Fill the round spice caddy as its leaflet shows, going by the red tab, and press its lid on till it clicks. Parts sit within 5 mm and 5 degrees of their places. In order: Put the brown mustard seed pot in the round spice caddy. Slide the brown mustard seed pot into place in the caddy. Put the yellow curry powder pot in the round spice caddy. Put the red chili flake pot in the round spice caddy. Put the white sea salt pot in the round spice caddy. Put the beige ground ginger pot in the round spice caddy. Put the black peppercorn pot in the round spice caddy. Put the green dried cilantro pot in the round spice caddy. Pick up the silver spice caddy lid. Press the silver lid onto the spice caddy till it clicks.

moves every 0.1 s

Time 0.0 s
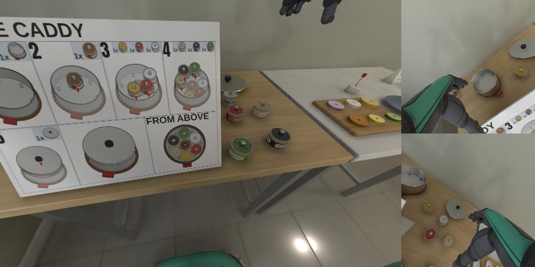C547 R550504336500600499486501599096t515488623i521606624m504606625r487607622l472604602e609504270 L446500329500600500514500401096t515512623i521394624m504394625r487393622l472396602e398496254

hold
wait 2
R500501500e501497498 L500501500e499497499
Re502495497 Le498495497
Re503493496 Le498494496
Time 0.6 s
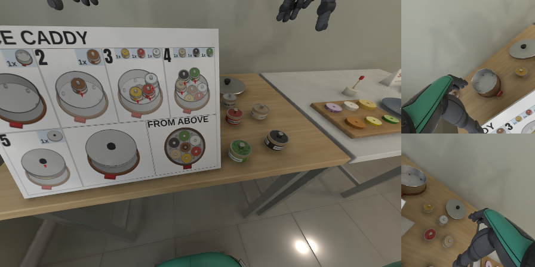C546 R549507337500600499486501599096t515488623i521606624m504606625r487607622l472604602e609506270 L446503330500600500515500401096t515512623i521394624m504394625r487393622l472396602e397497254

Re503493496 Le498494497
Re503492495 L500501500e497492496
Re504490494 Le497490495
R500501500e504489493 Le497489494
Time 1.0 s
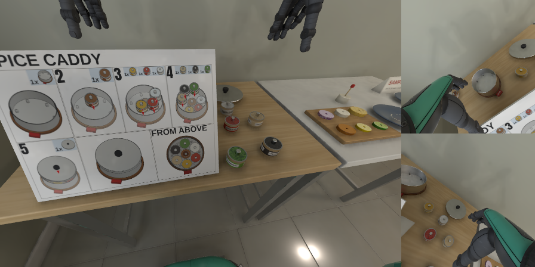C544 R549514341500600499486501599096t515488623i521606624m504606625r487607622l472604602e610509272 L446510334500600500515500401096t515512623i521394624m504394625r487393622l472396602e396501255

Re504488493 Le497488494
Re504487493 Le497488494
Re504485492 Le497486493
Re504485492 Le497486494
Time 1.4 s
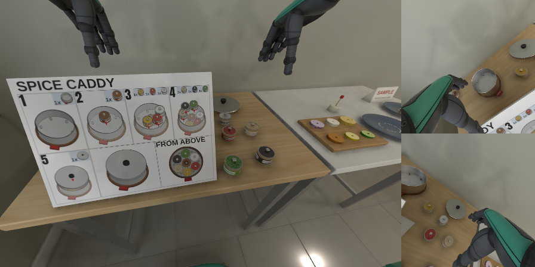C542 R548524345500600499486501599096t515488623i521606624m504606625r487607622l472604602e611513273 L445520338500600500515500401096t515512623i521394624m504394625r487393622l472396602e394505257

Re504484492 Le497485493
Re504483492 Le498484493
Re503484492 Le498485494
Re503485493 Le498486495
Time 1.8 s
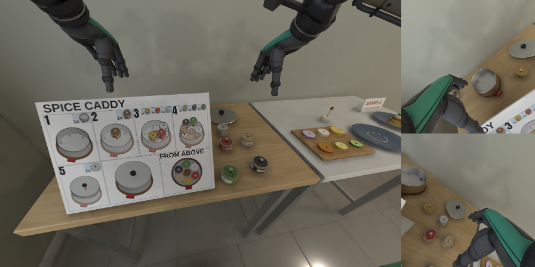C539 R547535350500600499486501599096t515488623i521606624m504606625r487607622l472604602e612517275 L444531343500600500515500401096t515512623i521394624m504394625r487393622l472396602e392509259

Re503484493 Le498485495
Re503481493 Le498483494
Re502481493 Le498483494
Re502482494 Le499484495
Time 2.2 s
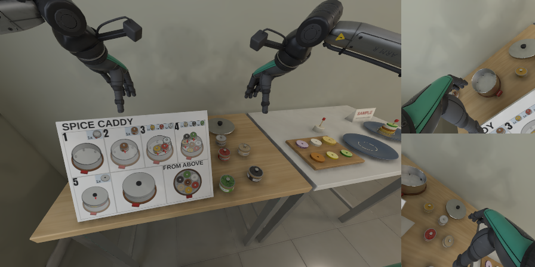C537 R547546355500600499486501599096t515488623i521606624m504606625r487607622l472604602e612521277 L443542347500600500515500401096t515512623i521394624m504394625r487393622l472396602e391514261

Re502483495 Le499485495
Re502483495 Le499485496
Re501482495 L500500499e499484496
R500499500e501483496 Le499484496
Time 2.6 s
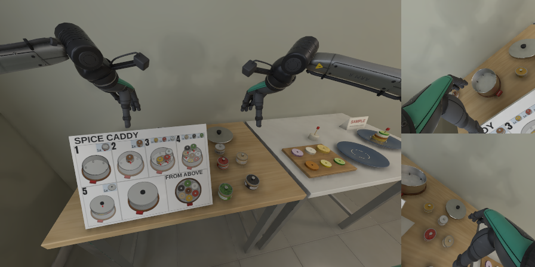C535 R546557358500600499486501599096t515488623i521606624m504606625r487607622l472604602e612524278 L443553351499600500515500401096t515512623i521394624m504394625r487393622l472396602e390517263

Re501483496 L500500499e500484497
Re501483497 L500499500e500485497
Re501484497 Le500485498
Re501482497 L500499500e500484498
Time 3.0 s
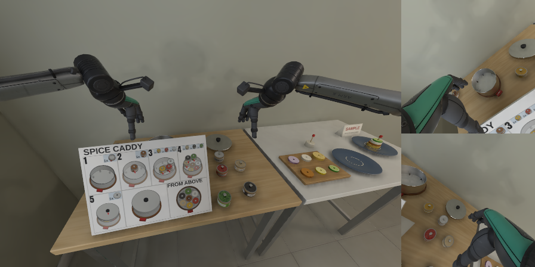C533 R546567361500600499486501599096t515488623i521606624m504606625r487607622l472604602e612527280 L442563354500600500515500401096t515512623i521394624m504394625r487393622l472396602e390521265

Re500481497 Le500483498
Re500484498 Le500486498
R500499500e500488499 Le500489499
R500499500e500491499 Le500491499
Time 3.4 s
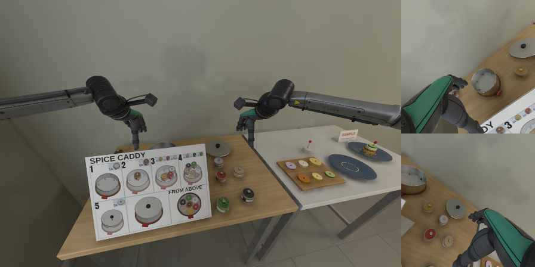C532 R545575363500600499486501599096t515488623i521606624m504606625r487607622l472604602e612529281 L442571356500600500515500401096t515512623i521394624m504394625r487393622l472396602e390523267

Re500491499 L500498500e500492499
Re500494500 Le500495500
hold
R500498500e500495500 Le500495500
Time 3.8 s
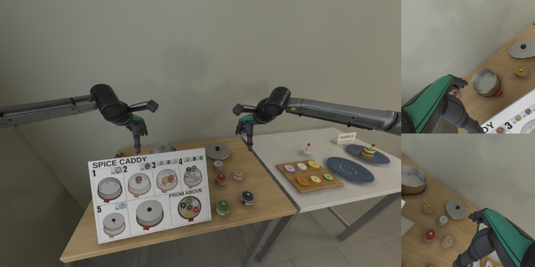C532 R545579364500600499486501599096t515488623i521606624m504606625r487607622l472604602e612529282 L442575357499600500515500401096t515512623i521394624m504394625r487393622l472396602e390524267

Re500498500
hold
hold
hold
hold
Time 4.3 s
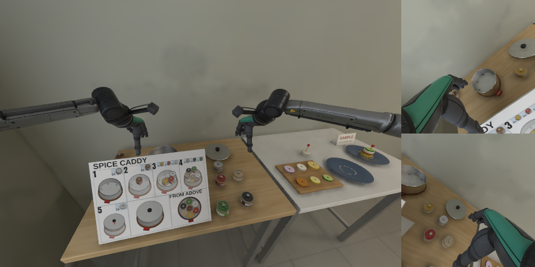C532 R545580364500600499486501599096t515488623i521606624m504606625r487607622l472604602e612530282 L442576357499600500515500401096t515512623i521394624m504394625r487393622l472396602e390525267

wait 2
R499499499500500501500
R496500498498501503500
R493501497497502506500
R490501496496502509500e500497499
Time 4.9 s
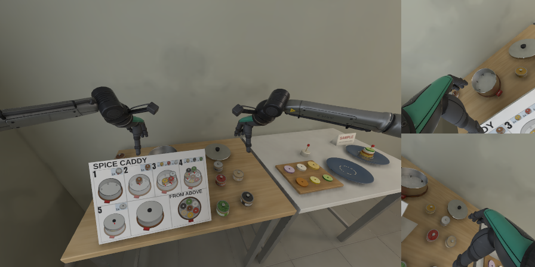C532 R543580363495600497487503599096t515488623i521606624m504606625r487607622l472604602e612530282 L442576357499600500515500401096t515512623i521394624m504394625r487393622l472396602e390525267

R487500495494503512500
R483499494492505515500
R480498494491506517500
R479496494490508520500e499498501
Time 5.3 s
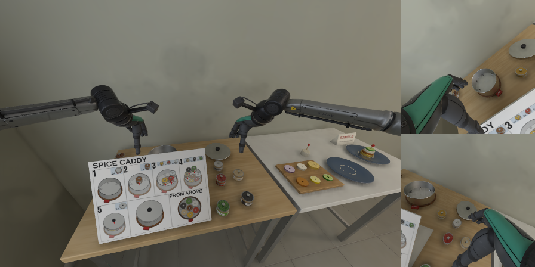C532 R536579361474596487492511599096t515488623i521606624m504606625r487607622l472604602e611529282 L442575357500600500515500401096t515512623i521394624m504394625r487393622l472396602e390524267

R477493494488509523500e499498501
R475489494487510525500e499499501
R474486496485512527500e499500501
R474480499483514529500e498499502
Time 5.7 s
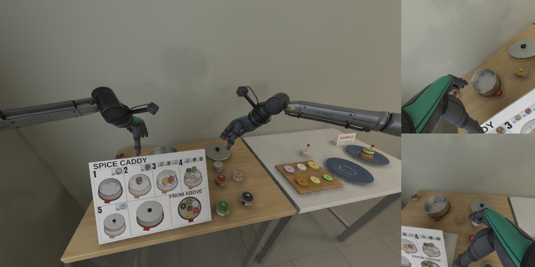C532 R524575358440577477500529596096t515488623i521606624m504606625r487607622l472604602e611529283 L442576357499600500515500401096t515512623i521394624m504394625r487393622l472396602e390525267

R476476503481516530500e499499501
R479472507480518532500e500500500
R482468511478519533500e499499501
R487465516477520535500e499500501
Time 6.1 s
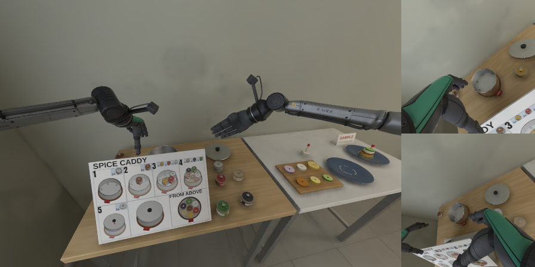C532 R513562361408534481504557582096t515488623i521606624m504606625r487607622l472604602e610529283 L442575357499600500515500401096t515512623i521394624m504394625r487393622l472396602e390525267

R493462522475522536500e499500501
R500463527473523536500e500501500
R506464530472523536500e499500501
R513468533471523536500e499499501
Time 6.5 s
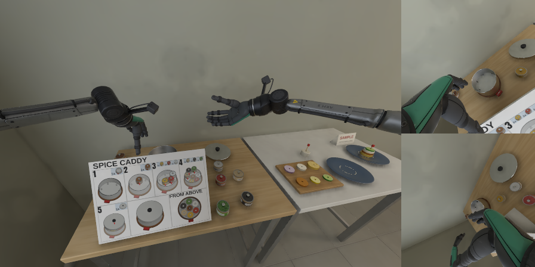C532 R512544373403481511490583555096t515488623i521606624m504606625r487607622l472604602e610528284 L442575357499600500515500401096t515512623i521394624m504394625r487393622l472396602e390525267

R519473536470523537500e499500501
R525479537470523537500e499500501
R529486536469523537500e499500501
R533491536468523537500e499500501
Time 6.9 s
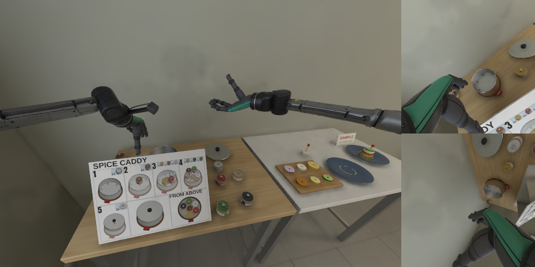C532 R523534391434450557456586525096t515488623i521606624m504606625r487607622l472604602e609528285 L442575357499600500515500401096t515512623i521394624m504394625r487393622l472396602e390525267

R535498535466523538500e498500502
R538506534464525540500
R539514533461528544500
R539522530458530548500
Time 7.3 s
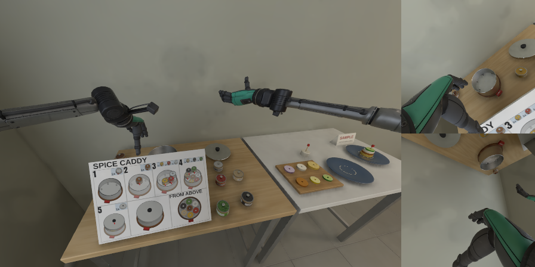C532 R542537407490469595418556510096t515488623i521606624m504606625r487607622l472604602e607528287 L442575357499600500515500401096t515512623i521394624m504394625r487393622l472396602e390525267

R534527524459531548500 L500499500
R526527515463531546500
R517527508467530543500e488502511
R512525502471529539500e488499510
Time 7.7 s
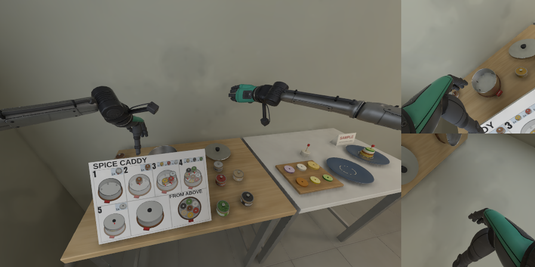C532 R555551414534533588406504535096t515488623i521606624m504606625r487607622l472604602e602528291 L442575357499600500515500401096t515512623i521394624m504394625r487393622l472396602e390525267

R506522498474528536500e487499511
R502519496477527534500e488501510
R499518494479526531500e488500509
R497516492481525528500
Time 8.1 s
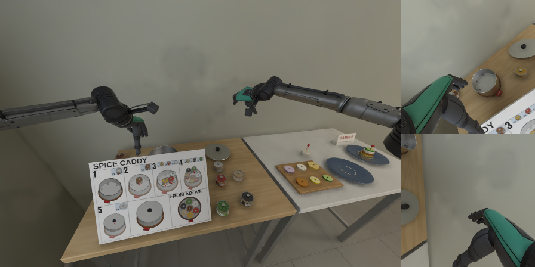C532 R557562412534577553433481572096t515488623i521606624m504606625r487607622l472604602e597528295 L442575357499600500515500401096t515512623i521394624m504394625r487393622l472396602e390525267

R494514490483523524500
R493511490484522522500
R493510491486520519500
R493509491487518516500
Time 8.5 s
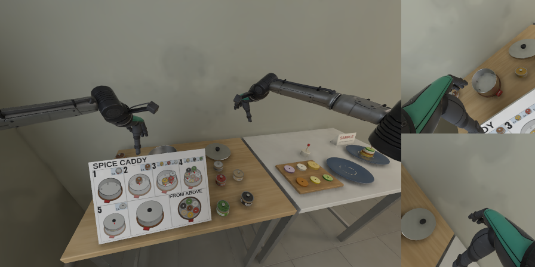C532 R553568406518596524467483593096t515488623i521606624m504606625r487607622l472604602e593528298 L442575357499600500515500401096t515512623i521394624m504394625r487393622l472396602e390525267

R493506492489516514500
R494505493491514512500
R495504494493511509500
R496503495494508506500
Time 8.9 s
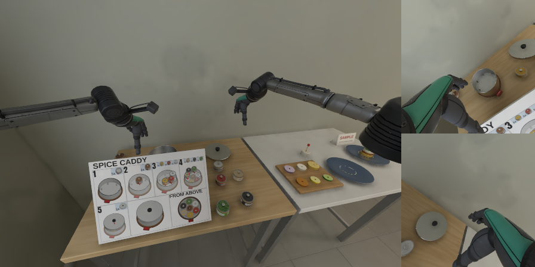C532 R550571403504600508489493599096t515488623i521606624m504606625r487607622l472604602e591528300 L442575357499600500515500401096t515512623i521394624m504394625r487393622l472396602e390525267

R497502496496505504500
R498501498498503502500
hold
R500499500
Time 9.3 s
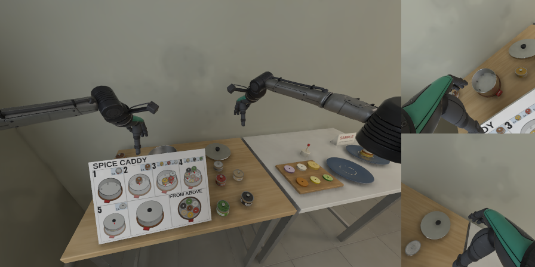C532 R549571402500600503495497600096t515488623i521606624m504606625r487607622l472604602e590529300 L442575357499600500515500401096t515512623i521394624m504394625r487393622l472396602e390525267

hold
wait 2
L500488500
L500475500
L500466500e502487498
